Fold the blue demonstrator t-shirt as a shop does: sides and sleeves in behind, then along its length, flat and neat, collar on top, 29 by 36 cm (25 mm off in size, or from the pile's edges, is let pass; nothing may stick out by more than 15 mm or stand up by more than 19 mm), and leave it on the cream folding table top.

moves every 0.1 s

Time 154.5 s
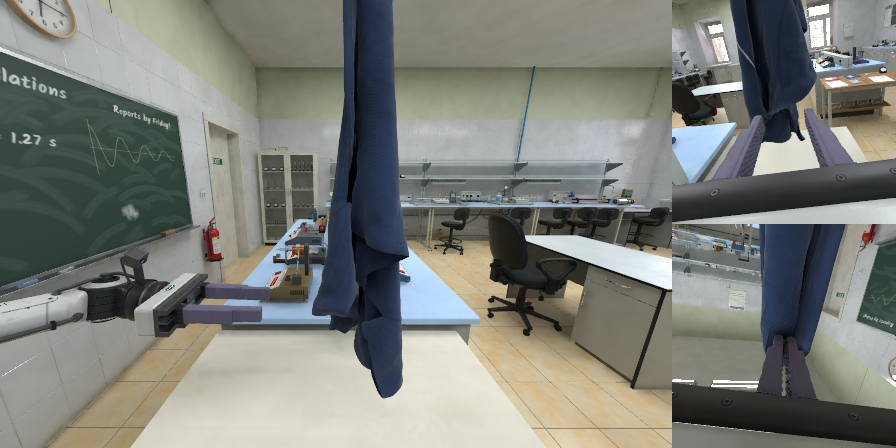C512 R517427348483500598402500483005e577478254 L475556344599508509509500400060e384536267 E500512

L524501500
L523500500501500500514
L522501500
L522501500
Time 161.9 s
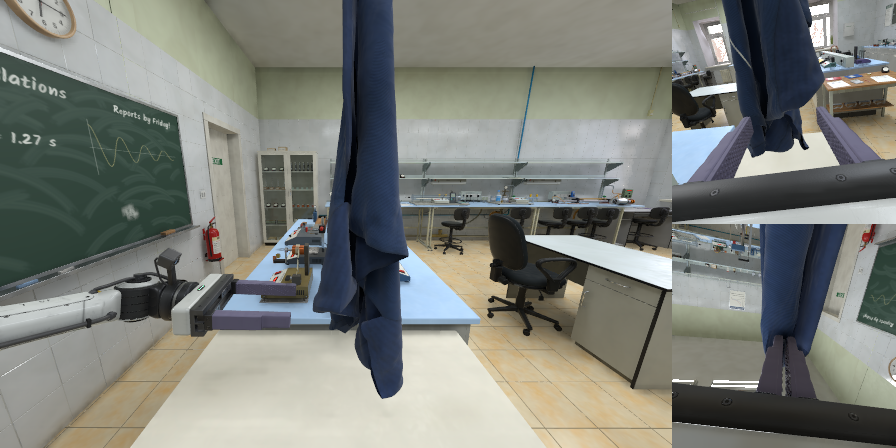C512 R517427348483500598402500483005e577478254 L486557345599508509509500400090e388536272 E500512

L505498494500501492512e499509501
L506498493500501490500e499511501
L506497493501501490518
L507497493501502490500
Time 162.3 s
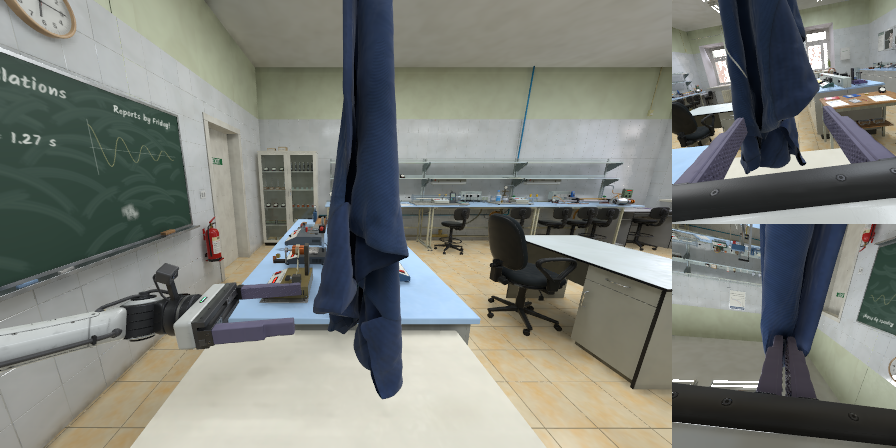C512 R517427348483500598402500483005e577478254 L488556342600493507507500400108e388541273 E500512

L508497494500502490506
L508497495500502490500
L509497496501502491500
L511498498
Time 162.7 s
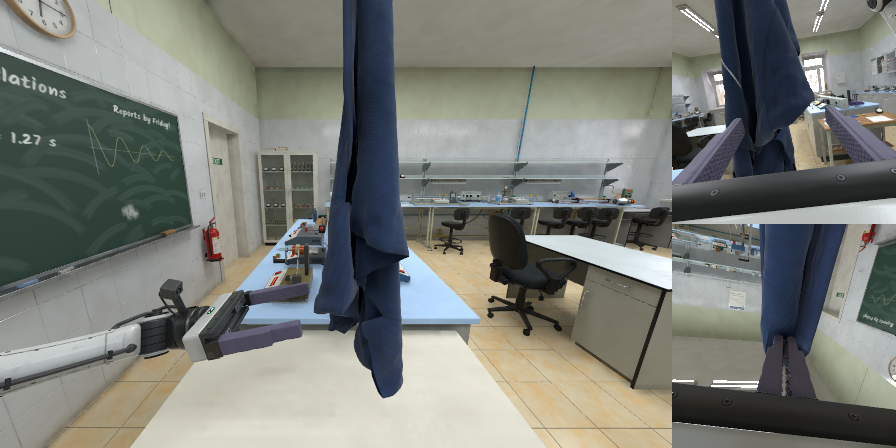C512 R517427348483500598402500483005e577478254 L492554340598480504504500400114e389547275 E500512

L514498499
L516497499
L518496500
L518496501e508496507
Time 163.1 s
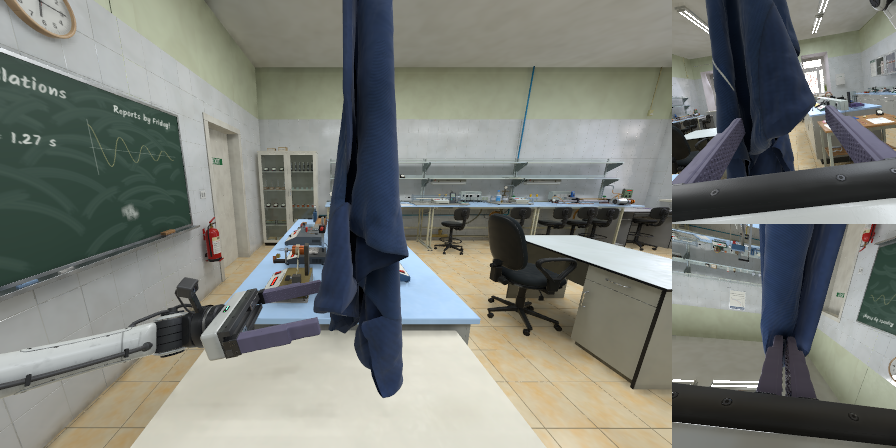C512 R517427348483500598402500483005e577478254 L500553340598480503504500400114e392548278 E500512

L519496501e509498509
L520496500e509499508
L518496500e508499507
L511497500e505498504
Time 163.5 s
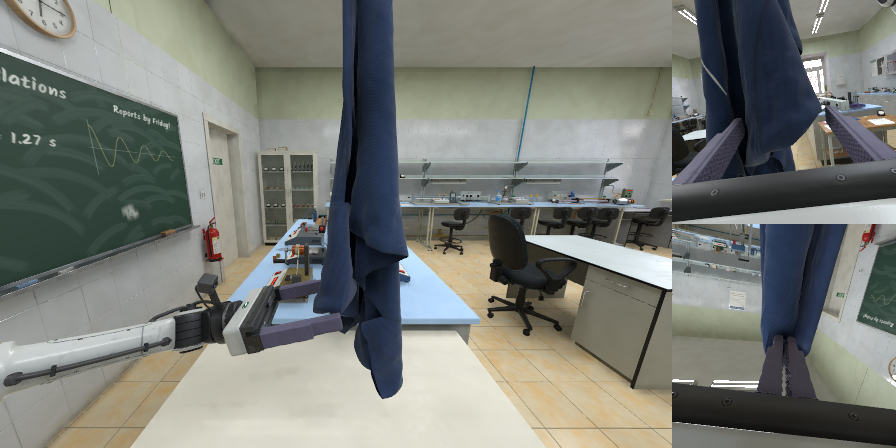C512 R517427348483500598402500483005e577478254 L508551341598480503503500400114e395547281 E500512

L504499500500500499500
L500500500
hold
hold
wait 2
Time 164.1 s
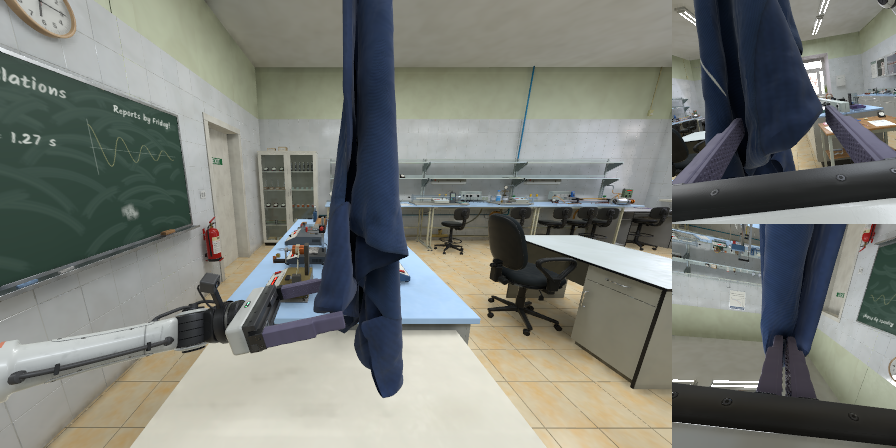C512 R517427348483500598402500483005e577478254 L508551341598479503503500400114e396547282 E500512

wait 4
L500500502500500500485
L501500503500500500471
L501500503
L501500503500500500464
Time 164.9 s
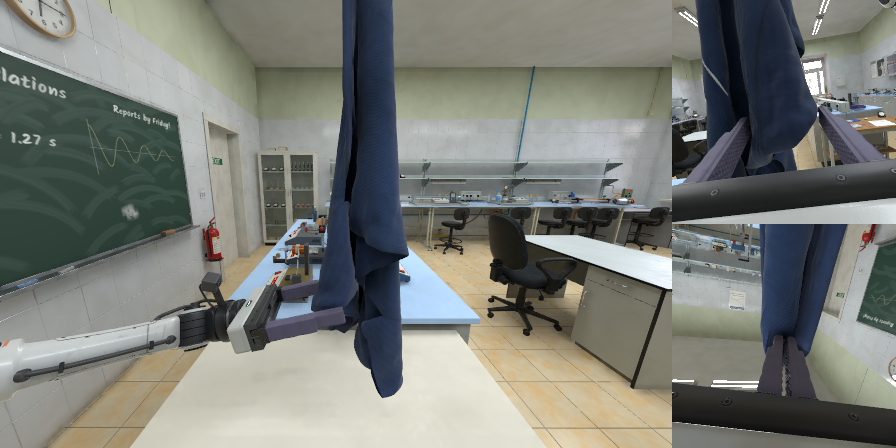C512 R517427348483500598402500483005e577478254 L508551342598479503503500400085e397547282 E500512

L500500504
L501500503500500500490
L501500503500500500490
L501500503500500500490
